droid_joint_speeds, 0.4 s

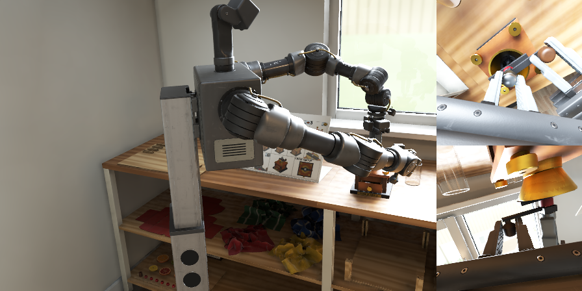R joints 64 -1 -83 35 -9 34 -121, 715 135 173, 29 95 -15, -96 29 2, 21. L joints 102 6 -128 59 -63 29 -27, 657 170 184, 0 0 -100, 13 -99 0, 24. Torso joints 831. Base. Camera -94 -1281 755, 8 94 -33, 99 -11 -6

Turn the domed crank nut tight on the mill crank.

[0.00, 0.00, 0.00, 0.00, 0.00, 0.00, 0.00, 1.00, 0.01, -0.01, -0.03, 0.00, 0.02, 0.02, -0.09, 1.00, 0.000, 0.000, 0.000, 0.000]
